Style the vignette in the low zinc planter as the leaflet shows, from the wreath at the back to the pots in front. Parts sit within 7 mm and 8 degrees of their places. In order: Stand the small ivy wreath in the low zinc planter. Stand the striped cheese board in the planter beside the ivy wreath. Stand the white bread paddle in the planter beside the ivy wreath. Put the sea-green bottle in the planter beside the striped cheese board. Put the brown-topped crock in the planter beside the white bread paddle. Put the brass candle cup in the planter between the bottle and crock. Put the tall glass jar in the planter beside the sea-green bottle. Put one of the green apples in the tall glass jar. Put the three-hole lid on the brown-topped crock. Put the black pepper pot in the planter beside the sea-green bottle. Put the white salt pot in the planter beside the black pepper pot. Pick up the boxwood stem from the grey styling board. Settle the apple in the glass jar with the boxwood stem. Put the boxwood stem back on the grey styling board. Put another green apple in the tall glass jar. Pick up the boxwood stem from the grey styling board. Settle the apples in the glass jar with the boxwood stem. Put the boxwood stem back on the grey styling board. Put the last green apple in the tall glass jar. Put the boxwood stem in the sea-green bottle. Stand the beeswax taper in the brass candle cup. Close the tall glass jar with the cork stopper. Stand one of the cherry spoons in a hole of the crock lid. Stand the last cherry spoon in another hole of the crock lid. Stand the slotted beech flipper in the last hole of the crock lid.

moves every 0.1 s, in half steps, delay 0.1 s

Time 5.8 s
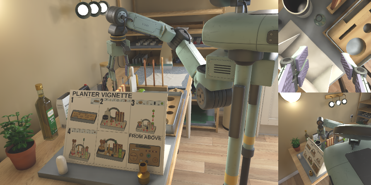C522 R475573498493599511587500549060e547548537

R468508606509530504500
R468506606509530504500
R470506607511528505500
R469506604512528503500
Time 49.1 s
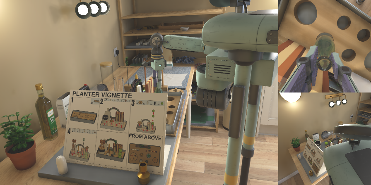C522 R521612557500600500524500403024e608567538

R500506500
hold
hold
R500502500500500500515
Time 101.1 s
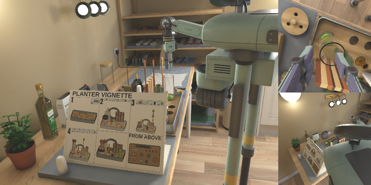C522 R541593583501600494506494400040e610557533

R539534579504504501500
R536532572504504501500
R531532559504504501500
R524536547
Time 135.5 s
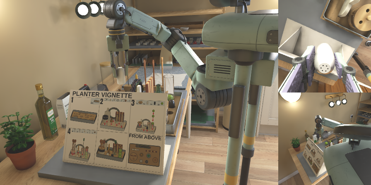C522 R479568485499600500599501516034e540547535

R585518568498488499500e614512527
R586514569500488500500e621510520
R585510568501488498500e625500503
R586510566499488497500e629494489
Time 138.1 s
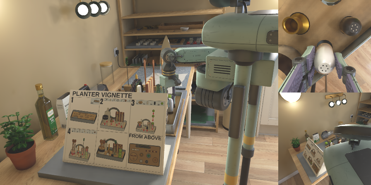C522 R533626529500600500587500549034e623572529

R498516499
R498524499
R499528502
R502530501
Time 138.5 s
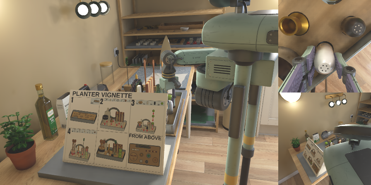C522 R533630529500600500587500549034e623573529

R500532500
R500526500
R500518500
hold
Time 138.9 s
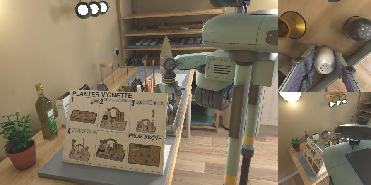C522 R533636529500600500587500549034e623576530

hold
R500502500500500500516
hold
hold
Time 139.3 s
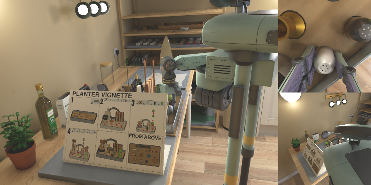C522 R533636529500600500587500549037e624576530

hold
hold
hold
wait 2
R500488500
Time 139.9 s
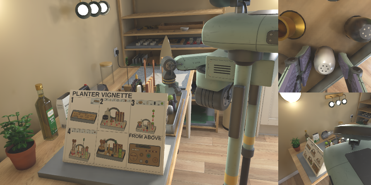C522 R533636529500600500587500549050e624577530

R500472500
R500448500
R500426500500500500506
R496406502
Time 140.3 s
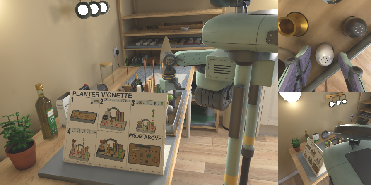C522 R533628529500600500587500549050e623574529

R491392506500498500500
R482388510e473442501
R471392515e462440506
R456402523498498499500e445440514
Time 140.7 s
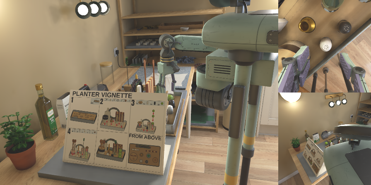C522 R531606531500600500587500550056e621564529

R441416531e432450522
R426438540500498500500e419460528
R414456544e410468531
R405472550e403476531
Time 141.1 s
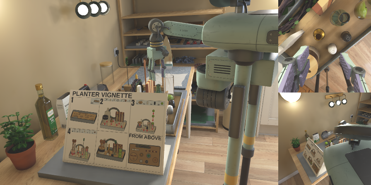C522 R518590537500600500586500551056e607553533

R400478554502498501500e397480528
R404482551502498501500
R410480546502498501500
R415480545
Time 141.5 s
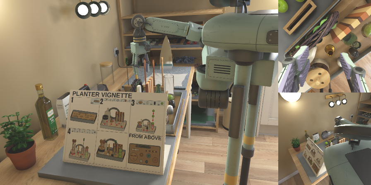C522 R498585548500600499586500552056e586549538

R411478544502498501500
R404478547
R401478548
R405482545
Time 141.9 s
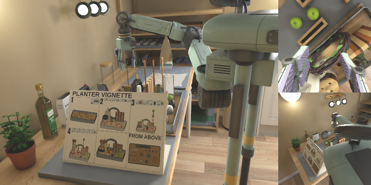C522 R479580557501600499585500553056e565548540

R412484543503498502500
R426488535
R444490527
R462494518
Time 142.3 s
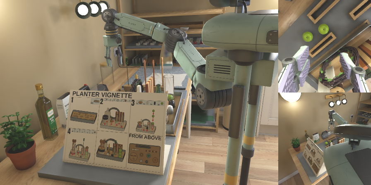C522 R462577564500600499585501553056e543548536

R475498512
R488500507
hold
hold
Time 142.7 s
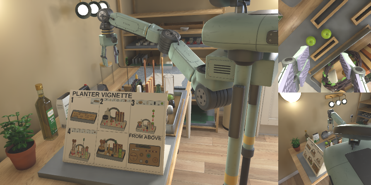C522 R458576567500600500585500553056e534549533

hold
hold
B500499500
B501495500
B502490500
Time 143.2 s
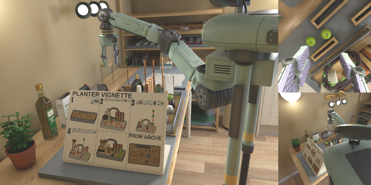C522 R458576567500600500585500553056e535549533

B503485500
B504480500
B505475500
B507471500
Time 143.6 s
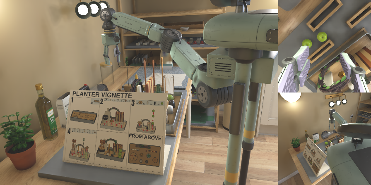C522 R461576573500600500585500553056e537549539

B508467499
B508464499
B508461500
B509459500
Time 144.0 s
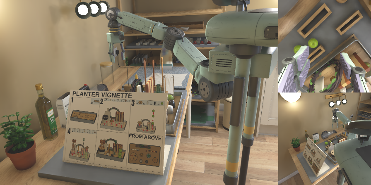C522 R466576587500600500585500553056e543549552

B509458500
B510456499
B510456500
B510456500
